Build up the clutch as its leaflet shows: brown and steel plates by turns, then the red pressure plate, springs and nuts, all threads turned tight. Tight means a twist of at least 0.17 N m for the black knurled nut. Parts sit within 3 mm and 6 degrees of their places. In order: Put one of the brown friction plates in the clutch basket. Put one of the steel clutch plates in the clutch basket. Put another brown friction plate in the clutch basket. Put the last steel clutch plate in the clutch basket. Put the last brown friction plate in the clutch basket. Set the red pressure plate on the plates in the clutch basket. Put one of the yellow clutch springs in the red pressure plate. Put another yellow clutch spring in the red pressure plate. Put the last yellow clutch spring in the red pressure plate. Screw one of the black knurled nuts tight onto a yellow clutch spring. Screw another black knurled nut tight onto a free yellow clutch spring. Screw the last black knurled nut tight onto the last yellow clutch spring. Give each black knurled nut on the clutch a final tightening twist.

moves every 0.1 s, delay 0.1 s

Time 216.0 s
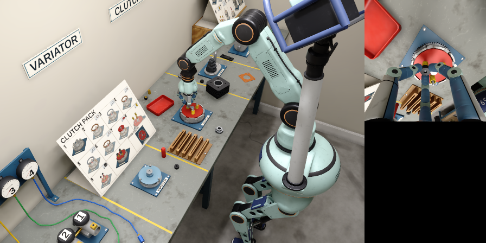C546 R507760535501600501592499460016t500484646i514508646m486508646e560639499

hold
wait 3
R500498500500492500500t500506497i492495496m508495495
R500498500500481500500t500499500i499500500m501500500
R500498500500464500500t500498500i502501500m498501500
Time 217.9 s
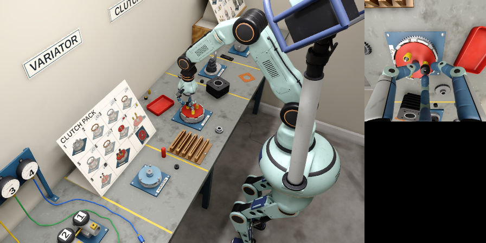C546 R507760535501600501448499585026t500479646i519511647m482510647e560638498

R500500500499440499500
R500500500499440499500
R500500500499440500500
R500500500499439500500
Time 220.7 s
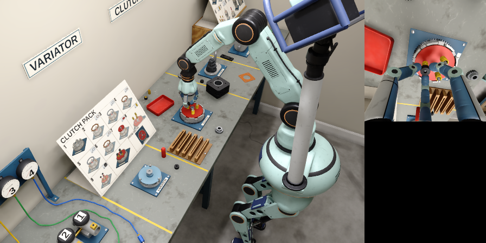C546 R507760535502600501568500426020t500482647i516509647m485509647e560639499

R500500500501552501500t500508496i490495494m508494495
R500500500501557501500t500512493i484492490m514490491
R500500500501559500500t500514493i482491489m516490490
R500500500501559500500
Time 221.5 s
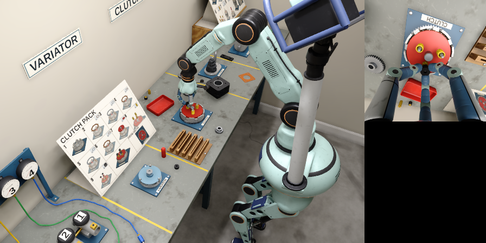C546 R507760535501600502425502433016t500484646i514508646m486508646e560639499

R500499500501559501500
R500499500500560501500
R500500500500559501500
R500499500501559501500
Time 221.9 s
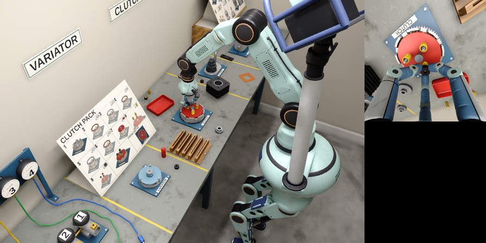C546 R507760535501600501401501515016t500484646i514508646m486508646e560639499

R500499500501559500500
R500500500501560501500
R500500500501559501500
R500499500501560501500i484492491
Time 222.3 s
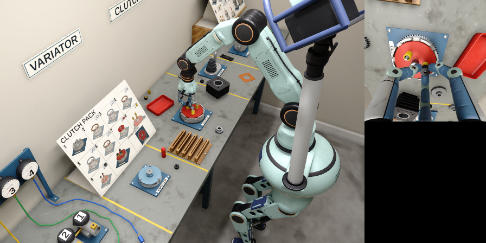C546 R507761535502600501439500579016t500484646i514508646m486508646e560639499

R500499500501559501500
R500499500501559501500
R500499500501559501500
R500500500501560501500
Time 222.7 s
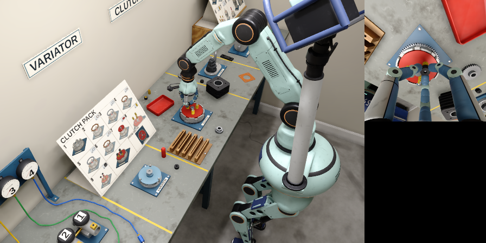C546 R507761535501600501533498594016t500484646i514508646m486508646e560639499

R500500500501559501500
R500499500501559500500
R500499500500560500500
R500500500501559501500
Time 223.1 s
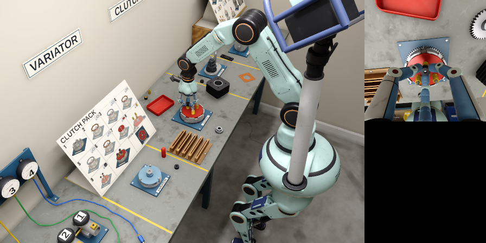C546 R507761535501600501594498534016t500484646i514508646m486508646e560639499

R500499500501555501500
R500499500501535500500
hold
R500499500500502500500t500510495i487493493m514492492
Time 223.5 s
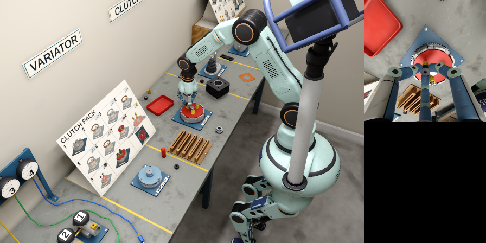C546 R507761535501600501593499462016t500484646i514508646m486508646e560639499

Rt500508496i489494494m511493493
hold
hold
R500499500500491500500t500504498i494497497m506496497
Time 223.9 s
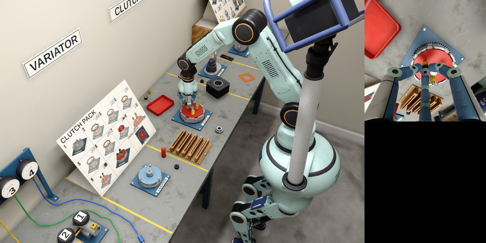C546 R507761535501600501592499461016t500484646i514508646m486508646e560639499

R500499500500481500500t500501500i499500500m500500501
R500499500500464500500t500498500i502501500m499501500
R500499499499449499500t500496500i504501500m497503500
R500500499499442499500m498502499
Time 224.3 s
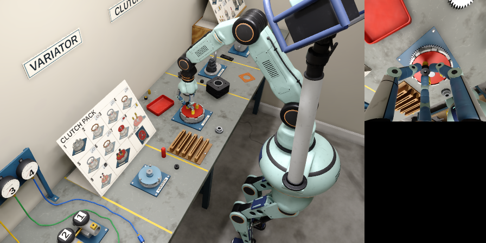C546 R507760535501600502600499499020t500482647i515510647m484508647e560638499

R500500500499440499500
R500500500499440499500
R500500500499440499500t500499500
R500500500499440500500i501501500
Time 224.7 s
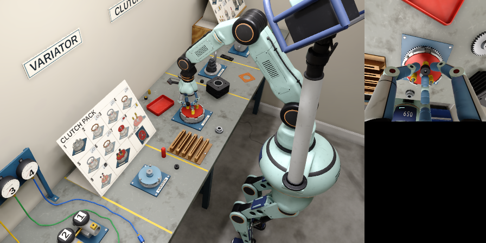C546 R507760535501600501572498569025t500479646i518510647m482510646e560639499

R500499500499441500500
R500499500499441499500
R500500500499440499500
R500501500499440499500
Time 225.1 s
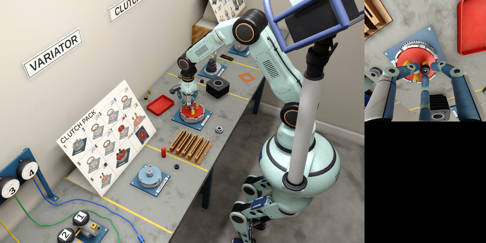C546 R507760535501600501480499598026t500479646i518511647m482510646e560638498

R500500501499441499500
R500500500499440499500
R500500500499440499500
R500500500499441499500
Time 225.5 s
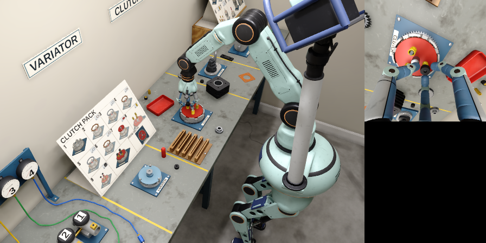C546 R507760535501600501412501547026t500479646i519511647m482510646e560639499

R500500500499441500500
R500500500499440500500
R500500500499440499500
R500500500499440499500
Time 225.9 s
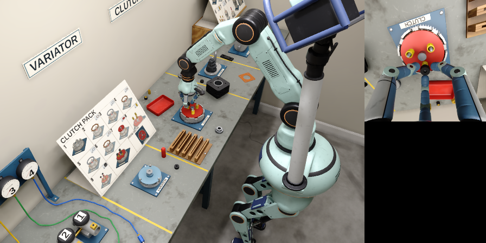C546 R507760535501600501408501461026t500479646i519511647m482510646e560638499

R500500500499441499500
R500500500500441500500
R500500500499441500500
R500501500499440499500
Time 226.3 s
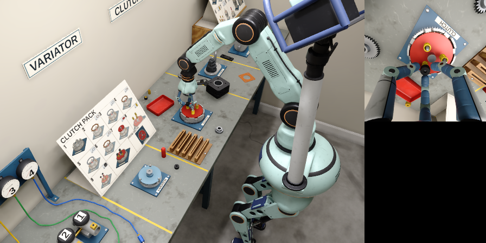C546 R507760535501600501472502404026t500479646i519511647m482510646e560638499

R500503500499444499500
R500503500500464500500
R500501500500487500500
hold
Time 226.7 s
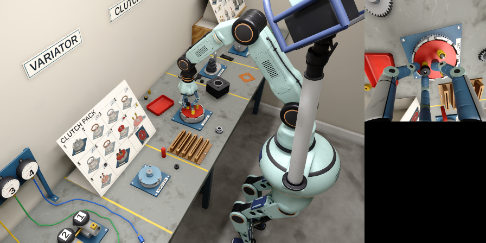C546 R507761535501600501536501407026t500479646i519511647m482510646e560639499

hold
R500500500500503500500t500505500i496497500m503498500
R500500500500507500500
R500500500501515500500t500505500i496497500m503498500
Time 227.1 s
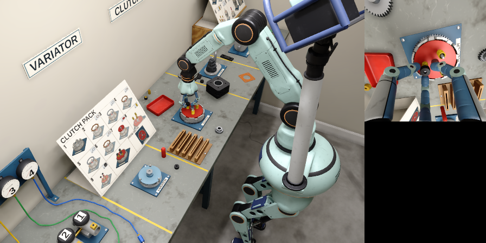C546 R507761535501600501533500406023t500481647i517510647m483509646e560639499

R500500500501524501500t500499500i495497500m504498500
R500500500500536501500t500499500i499500500m501500501
R500500500500547500500t500507497i491496496m506496497
R500500500501553500500t500514494i484492491m514492492
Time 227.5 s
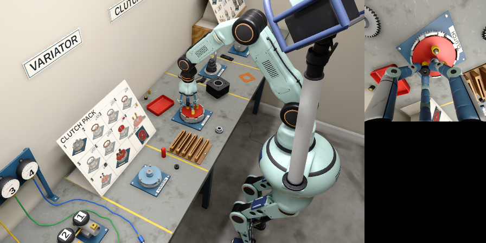C546 R507761535501600501490501401020t500481647i516508647m485509647e560639499

R500500500501553501500t500518492i479489487m520488487
R500500500501554501500t500516492
R500500500501553501500m518488488
R500500500501553500500
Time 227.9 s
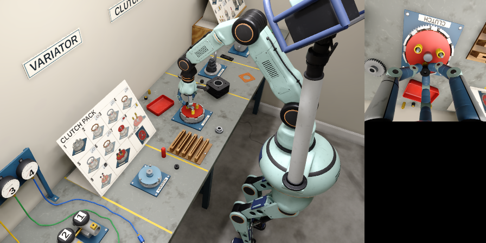C546 R507761535501600501422502438016t500485646i514507646m487509646e560639499

R500500500500553500500
R500500500500554501500
R500499500501554501500
R500499500501554501500i479491487m516487489
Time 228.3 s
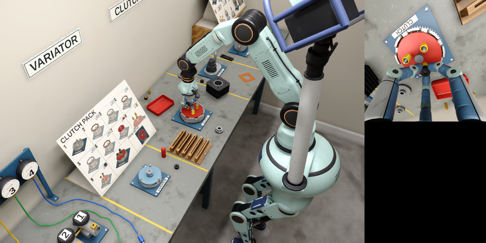C546 R507761535501600501401501512015t500485646i515506646m487510646e560639499

R500500500501554501500
R500499500501554501500
R500499500501552500500
R500500500501544500500i479492488m516486489
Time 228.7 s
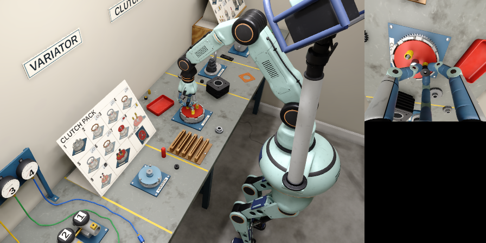C546 R507761535501600501439500579015t500485646i515506646m487510646e560639499

R500500500501535501500
R500499500500531501500i478494488m515485489
R500499500500529500500
R500500500500522500500
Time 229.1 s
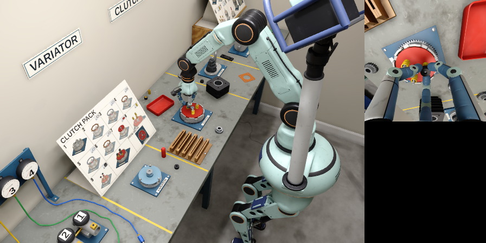C546 R507761535501600501486499599016t500485646i515506646m488510646e560639499

R500499500501515500500
R500500500500493500500
R500500500i477496488m514483489
hold
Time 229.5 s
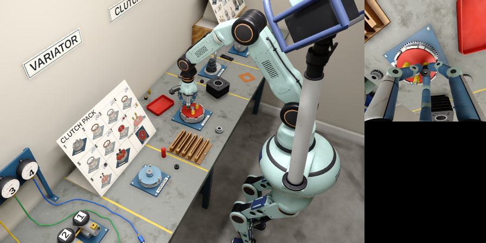C546 R507761535501600501493499600015t500485646i514506646m488510646e560639499

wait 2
R500499500t500508496i488497494m508492495
R500497500t500499500i499500500m501500500
R500490500t500498500i502501500m498501500
R501482502501499501500t500496500i503502500m496501500
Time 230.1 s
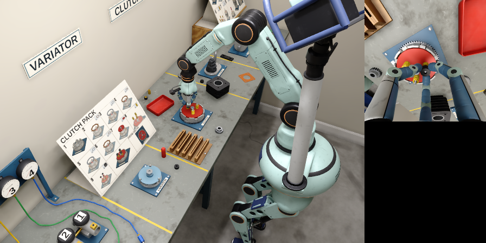C546 R507761535501600501492499600018t500483646i516507647m486511647e560639499

R504473514503492504500t500490500i509506500m491504500
R508470528506485507500t500488500i510507500m489505500
R512468538514478511500m491503500
R514469542521474513500
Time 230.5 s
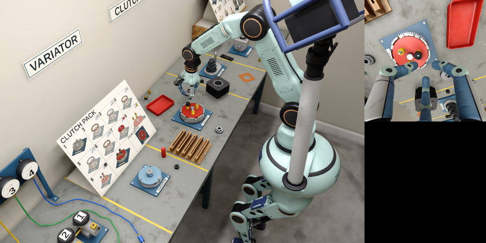C546 R509749543493599508477491597038t500473646i523513647m478514646e567633497

R515472545525471512500
R516478549527470507500
R517489554524469497500
R517501556520469488500
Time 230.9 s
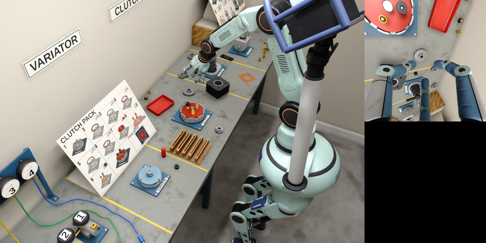C546 R515737564470589534443455569043t500470646i526514647m474515646e579626494

R517516555513469482500
R517526552507470478500
R515534547497471476500
R513538542488473475500
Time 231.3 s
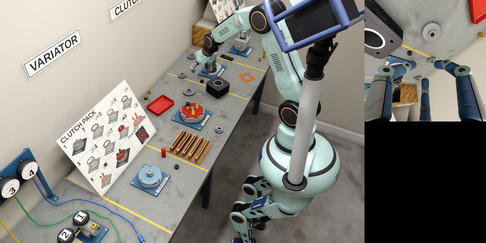C546 R523745587478591535409468527044t500470646i526514647m474515646e576632506

R511541538482475479500
R511542533480476484500
R508539523485481491500
R505535514491486495500
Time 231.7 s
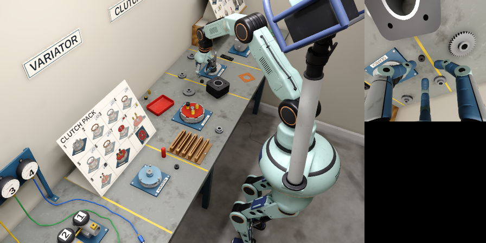C546 R528763602498600505400498495044t500470646i526515647m474515646e569656529

R502525506496492498500
R500516502
R500506500
hold
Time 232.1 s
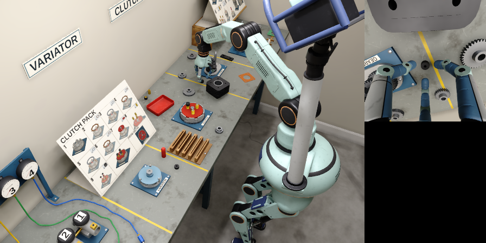C546 R529772604500600499401500485044t500470646i526515647m474515646e567669537

hold
hold
hold
R500505500t500504500i496498500m504498500
R500510500
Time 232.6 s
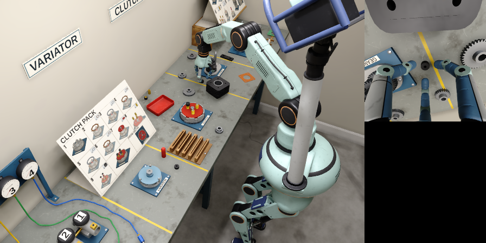C546 R529773604500600500401500486043t500470646i526514647m474515646e567669537

R499511500t500504500i496498500m504498500
R499509500t500504500i496498500m504498500
R500506500t500504500i496498500m504498500
R500503500t500504500i496498500m504498500
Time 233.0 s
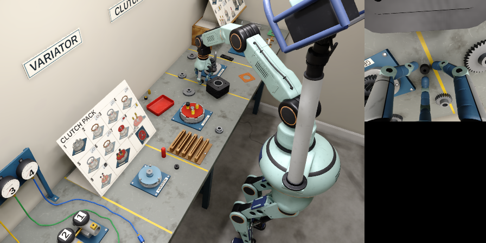C546 R529777604500600500401500486033t500476646i521512647m479512646e566672538

Rt500504500i496498500m504498500
Rt500504500i496498500m504498500
Rt500504500i496498500m504498500
Rt500504500i496497500m504497500
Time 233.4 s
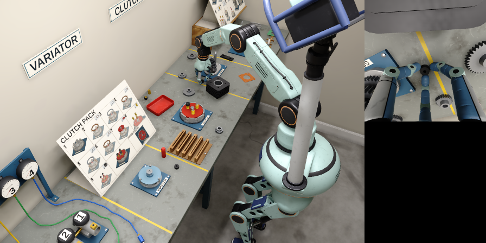C546 R529778604500600500401500486023t500481646i517510647m483510647e566672538

Rt500504500i496497500m504497500
R500499500t500501500i497498499m503498499
R500493500t500506497i491495495m509495495
R500483500501499500500t500511494i485492491m514492491
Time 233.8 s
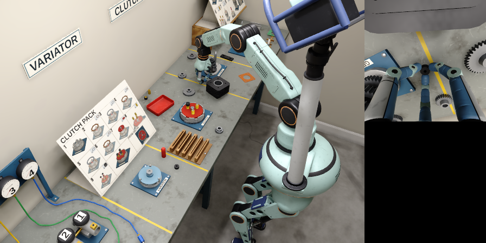C546 R529777604500600500401500486019t500482647i515508647m485509647e566672538

R500468498504492502500t500513493i484491490m516491490
R500456494509483503500i485492491m515491491
R500450489517477503500
R499452484523474504500t500511495m514491492
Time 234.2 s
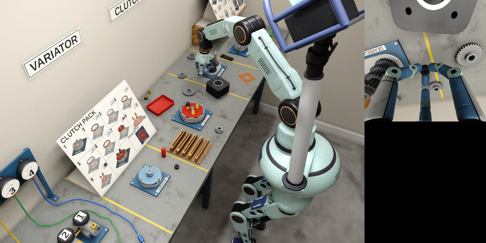C546 R529762603496599510405499469016t500484646i514507646m487509646e568660532

R498454478526472505500i484492491
R497457472527471505500
R496461465524470503500
R494465458522468499500
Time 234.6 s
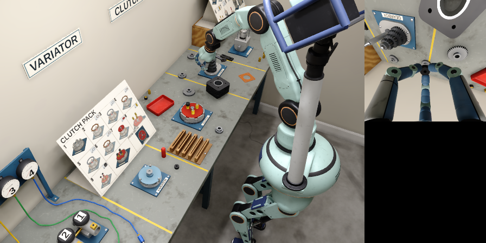C546 R527745595481590539422510439016t500483646i514507646m487509646e576635512

R492475452516467493500
R490485447511467488500
R489496445508467486500
R488505444505467485500
